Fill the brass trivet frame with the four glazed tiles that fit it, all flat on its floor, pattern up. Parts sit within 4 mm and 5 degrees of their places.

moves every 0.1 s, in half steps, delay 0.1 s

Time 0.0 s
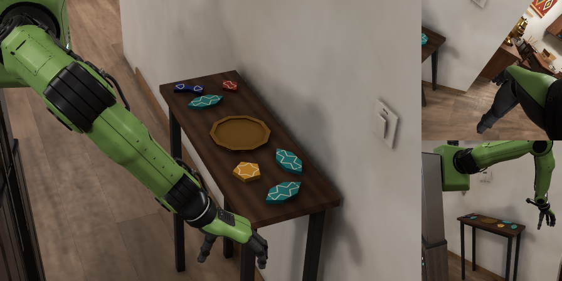C536 R511752501500600500600500506096t515488623i521606624m504606625r487607622e450643480

hold
R500494500e500494500
R500480500e500480500
R500462502e498464498
R498450502e494456498
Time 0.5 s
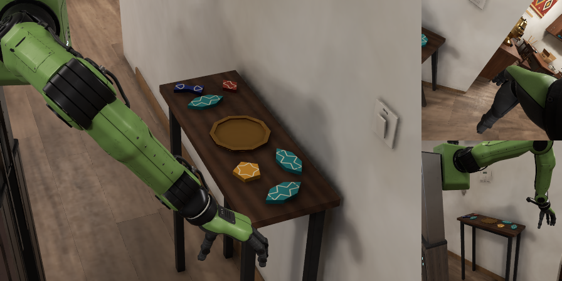C536 R511748501500600500600500506096t515488623i521606624m504606625r487607622e450639480

R498448502e494454496
R498456500e502454502
R500470500e504468502
hold
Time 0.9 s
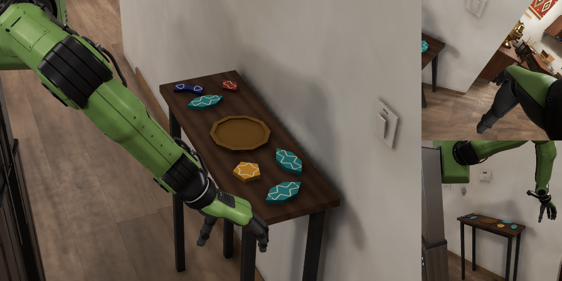C536 R511739501500600500600500506096t515488623i521606624m504606625r487607622e450630480

hold
hold
hold
hold
Ri499500500m500496500
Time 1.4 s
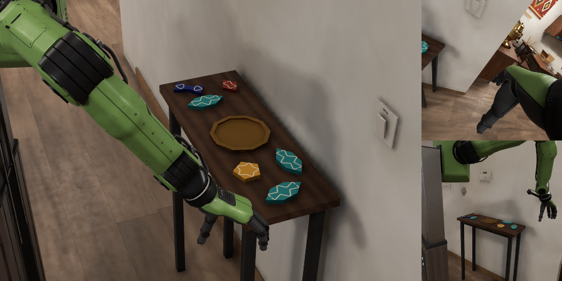C536 R511739501500600500600500506096t515488623i521606624m504606625r487607622e450630480

Ri497500500m500476497r500484501
Ri496500500m501449480r500456492
Ri495500500m502445456r502438465
Rm502466457r503452448
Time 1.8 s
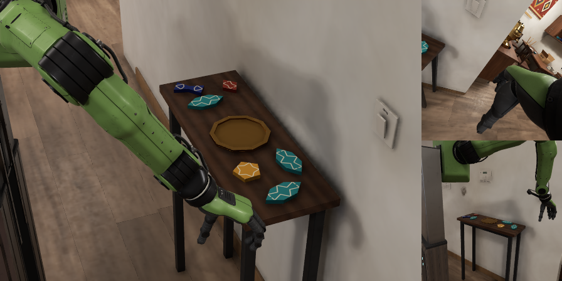C536 R511739501500600500600500506077t515488623i517605624m505556605r488561612e450630480

Rm501488473r502479458
hold
Rm500499495r500499493
Rr500500495
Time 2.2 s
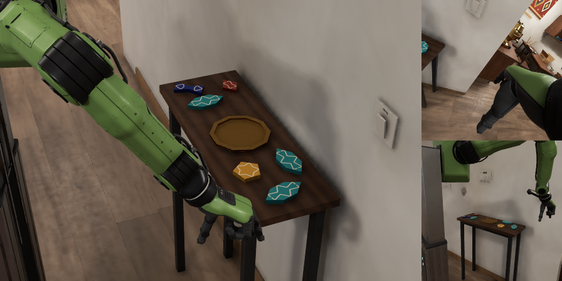C536 R511739501500600500600500506072t515488623i515605624m506544578r490540570e450630480

hold
hold
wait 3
B500500503
B500500509
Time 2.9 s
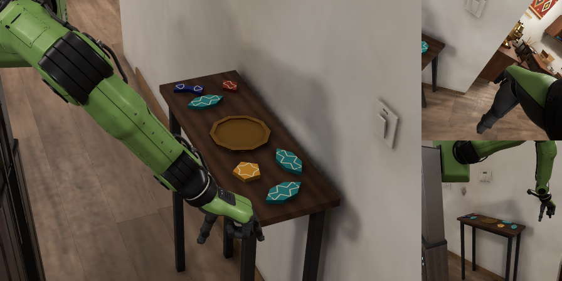C536 R511739501500600500600500506072t515488623i515605624m506544575r490540566e450630480

R500500500 B500500519
B500500529
R502498502 B500500538
R502498504 B500500547
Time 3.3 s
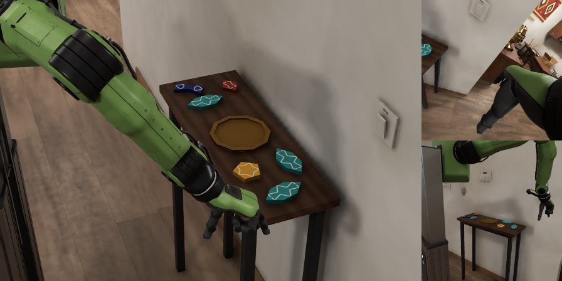C536 R515739507500600500599500511072t515488623i515605624m506544575r490540566e455630483

B500500555
B500500562
R500500502 B500500568
B500500573
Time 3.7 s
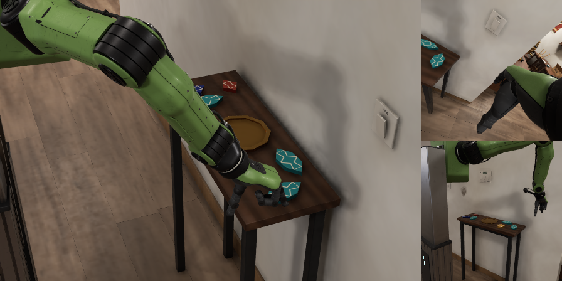C536 R529739531500600500596500528072t515488623i515605624m506544575r490540566e477630499

B500500578
R500498502 B500500581
B500500584
B500500585
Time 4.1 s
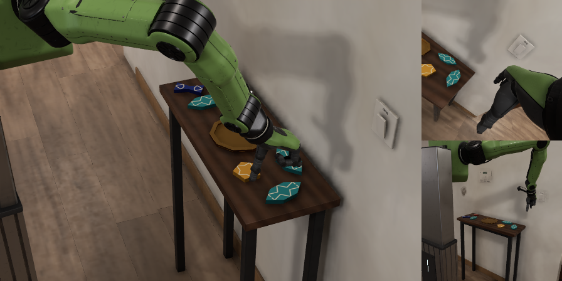C536 R539739564500600500587500549072t515488623i515605624m506544575r490540566e496630522

B500500585
B500500584
B500500582
B500500579
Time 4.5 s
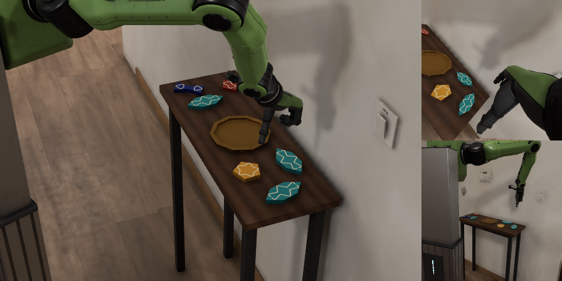C536 R542739602500600500572500569072t515488623i515605624m506544575r490540566e510630550

B500500574
B500500568
B500500562
B500500555
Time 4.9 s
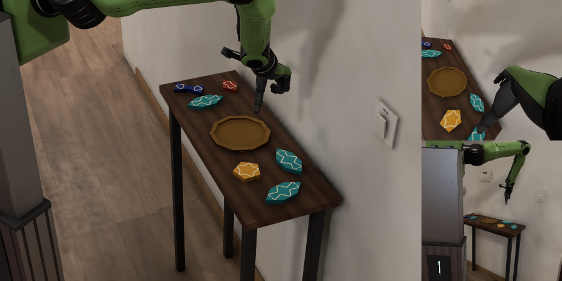C536 R537739634500600500556500583072t515488623i515605624m506544575r490540566e517630576

R500500498 B500500547
B500500539
B500500530
R500500498 B500500520
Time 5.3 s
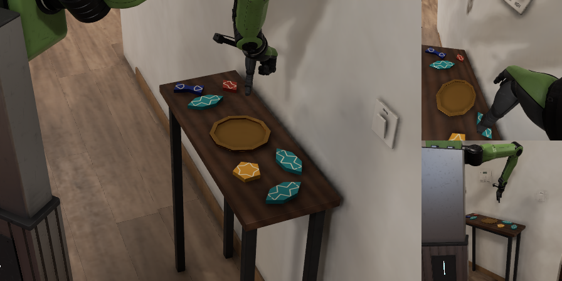C536 R531739653500600500545500589072t515488623i515605624m506544575r490540566e518630591

B500500510
R500500496
hold
hold
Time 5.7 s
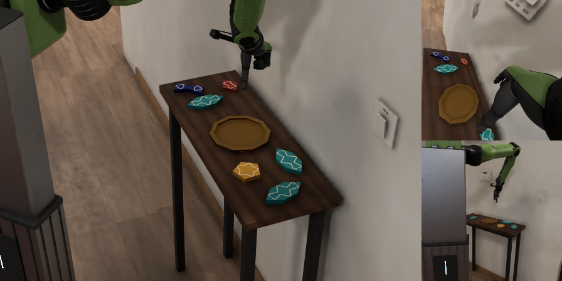C536 R529739656500600500543500591072t515488623i515605624m506544575r490540566e518630593

hold
hold
hold
hold
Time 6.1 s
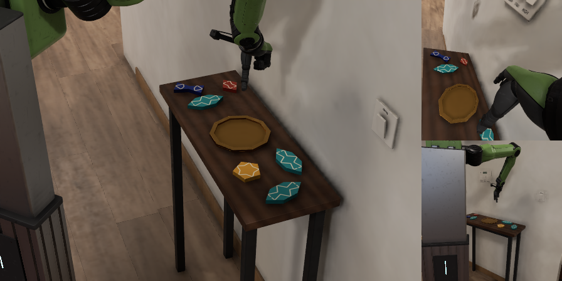C536 R529739656500600500543500590072t515488623i515605624m506544575r490540566e518630592

hold
hold
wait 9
R504502492504508500500t500508502i500486502
R509506482508516498500t500512502i500483502
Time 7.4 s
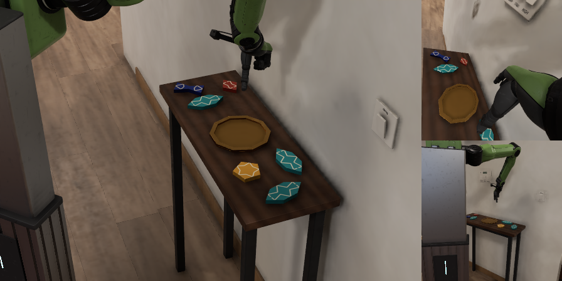C536 R529739656500600500543500590071t515488623i515605624m506544575r490540566e518631591

R515510464514530498500t500511501
R520512449518544497500t500511500i500496500
R516510440522552497500t500502500i500497500m500500499
R510508442524552495500t500513501i501485500m500500497r500501498
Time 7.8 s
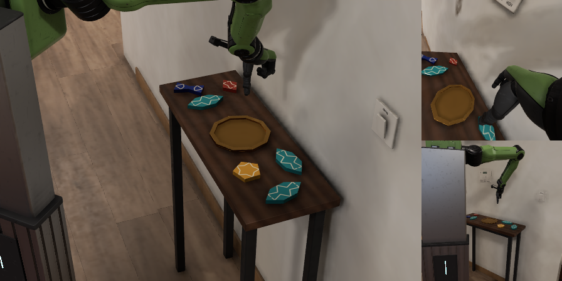C536 R533741648503599511564490576049t515503625i515589626m506544575r490540566e518642573

R504510448524554497500t500501500i500499500m500499500r500501500
R501514456520554497500t500512500i500491500m500500499r500500499
R503520466518556499500t500497499i500508500m500500502r500500502
R509528474514556502500i500506499
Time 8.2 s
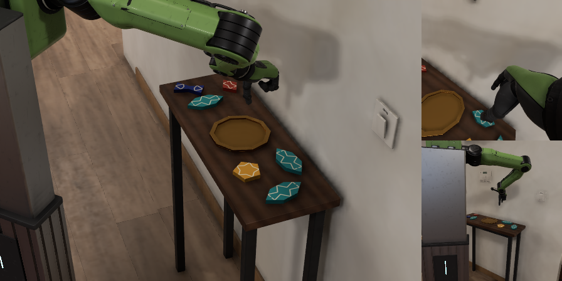C536 R534743639511597523585479548040t515508625i515583626m506543573r490541565e511661555

R515540476510558506500m500500501r500500501
R523548475506558510500
R529554473504558512500
R535560467502558512500
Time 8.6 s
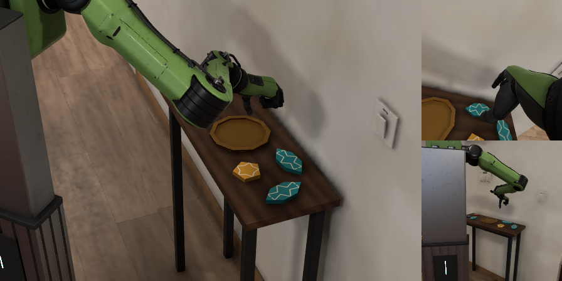C536 R537751634517596524598481508045t515506625i515588625m506544574r490540566e495691548

R535564459498558514500
R534566451496558514500
R532566445494558512500
R530566439492556510500
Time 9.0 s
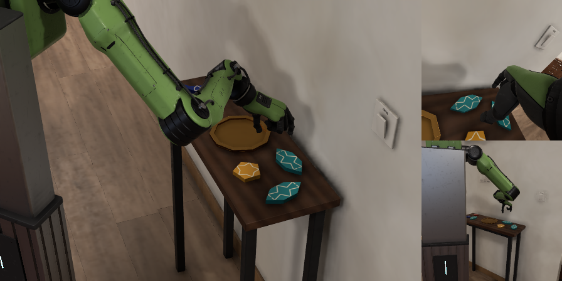C536 R544765625516597516594490467046t515505625i515588625m506544574r490540566e487707557

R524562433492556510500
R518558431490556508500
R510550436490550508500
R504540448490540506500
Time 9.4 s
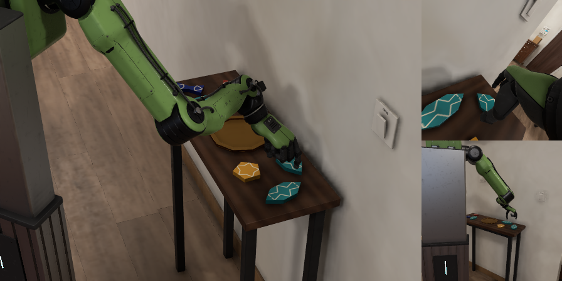C536 R549780610513599503571493429046t515505625i515588625m506544574r490540566e484714568

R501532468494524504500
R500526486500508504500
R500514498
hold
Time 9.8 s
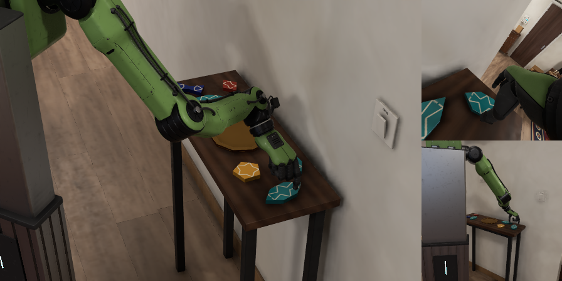C536 R549786605510600498560493420046t515505625i515588625m506544574r490540566e484716572

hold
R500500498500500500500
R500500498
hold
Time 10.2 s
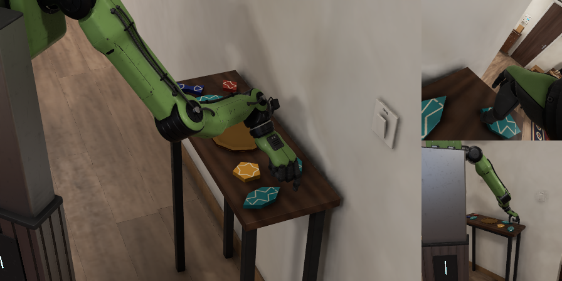C536 R549787604509600499560493420046t515505625i515588625m506544574r490540566e484716572

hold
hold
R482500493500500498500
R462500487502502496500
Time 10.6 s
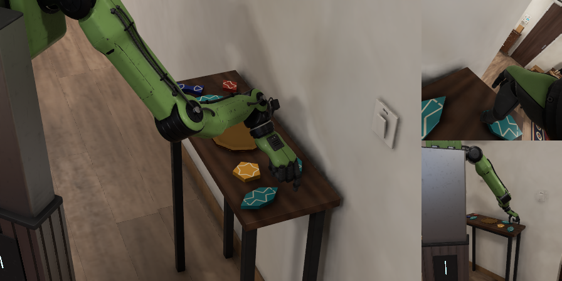C536 R549787604510600499560493420046t515505625i515588625m506544574r490540566e483716571

R441500478504502496500
R431498474504502496500
R441498478504502496500
R462500487504502498500
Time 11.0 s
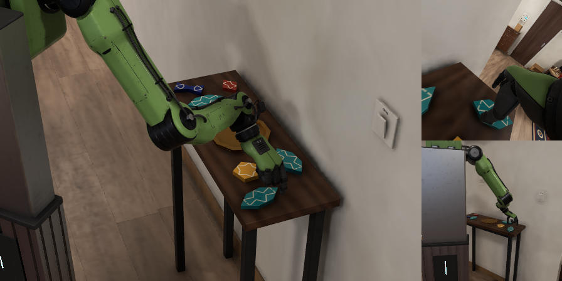C536 R537787600513599501559493419046t515505625i515588625m506544574r490540566e478715560

R482502495
hold
hold
hold
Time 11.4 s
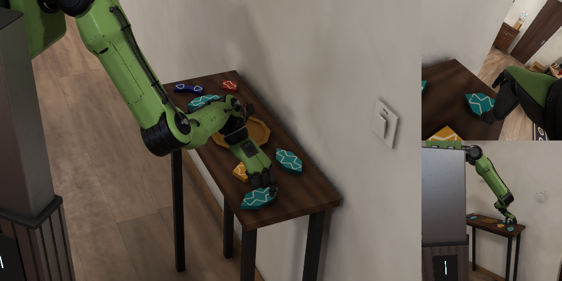C536 R533787598513599502558494419046t515505625i515588625m506544574r490540566e477715558

hold
hold
hold
R500500502
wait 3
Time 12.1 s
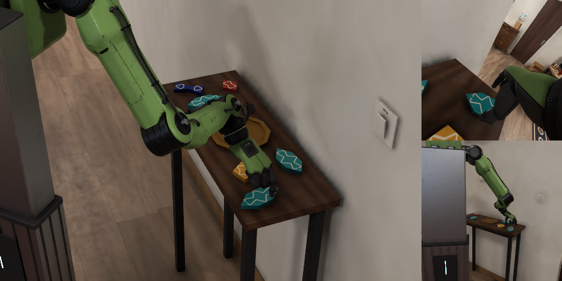C536 R533787599513599502558494419046t515505625i515588625m506544574r490540566e477715558

R496518500502500502500t500501500i500496501
R494534500504500504500t500508500i500490500m500500498r500500499
R496540500504500506500t500502500i500497500m501500500r501500500
R500536500504500504500t500509500i500491500m500500499r500500499
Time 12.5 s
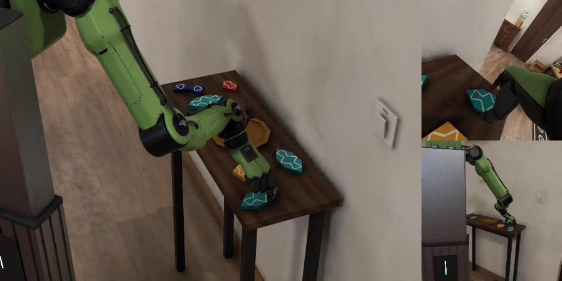C536 R533792599511599504558497419038t515510625i515581625m506544573r490540566e475717560

R500524500t500501500i500497500m500500501r500500501
R500510500t500503500i500499500
R500502500500500500500t500506499i500493499r500499500
Rt501520497i502480496m500500497r500500497
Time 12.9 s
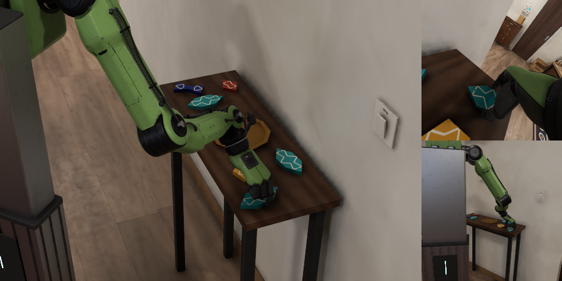C536 R533796599509599505558499419035t515512625i515580625m506544574r490540566e474718561

Rt502531493i503468492
Rt503533492i504467491m500500497r500500497
Rt503535491i504465490m500500497r500500497
Rm500500497
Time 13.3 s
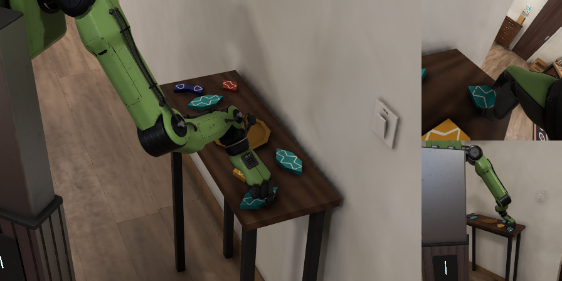C536 R533796599509599505558499419032t515514624i515578625m506544571r490540563e474718561

R500496500t502532492i504467491m500500497r500500497
R500484500498500498500t502528494i505471493m500500497r500501497
R504470502498496498500t501525495i504474494m500500497
R524460515496484496500t501523496i502476495m500500497r500501497
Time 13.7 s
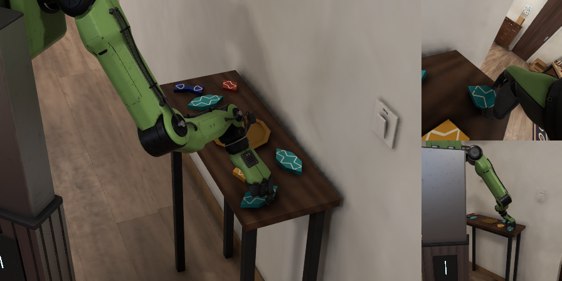C536 R533794599510599505558498419032t515514624i516578625m506544567r490541559e475717561

R545460527498470498500t501522496i502477495m500500497r500501498
R567472540498462498500t501521496i502478496m500501498r500501498
R573490542498462500500t501520497i503479497m500501498r500501499
R561496536500474500500t501519497r500501499
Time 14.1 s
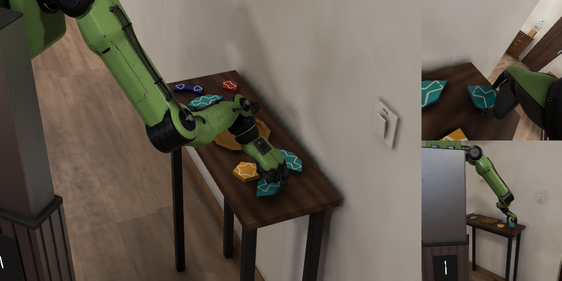C536 R545787606510599505576496435033t515514624i515578625m506545563r490542556e481714562

R539496525500486500500i502480496
R520494511i501480496
R506496502t501519497i501481496
hold
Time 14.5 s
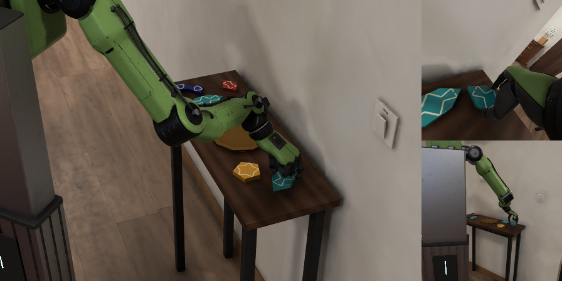C536 R551787609510599506580495440033t515513624i515578625m506545563r490543556e483714566

hold
hold
B500500501
B500500509
B500500525
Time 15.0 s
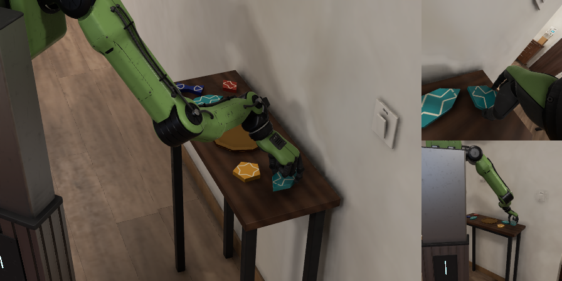C536 R551787609510599506580495440033t515513624i515578625m506545563r490543556e483714566

R500498504 B500500542
B500500556
B500500566
R498498502 B500500571
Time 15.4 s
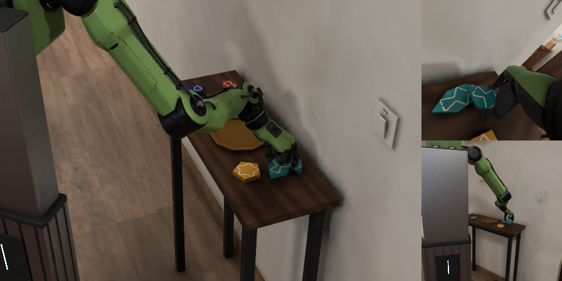C536 R547787630509599507587496451033t515513624i515578625m506545563r490543556e486714581

B500500571
B500500565
B500500555
B500500540
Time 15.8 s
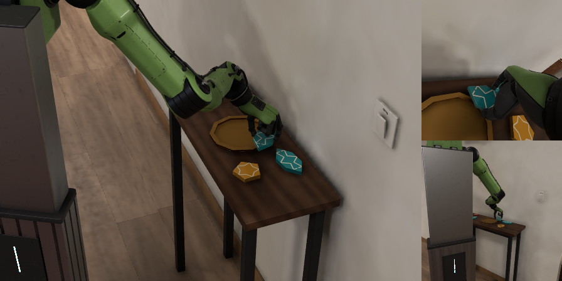C536 R538787658508599508594495467033t515513624i515578625m506545563r490543556e487714596

R500500498 B500500523
hold
R500500496
hold
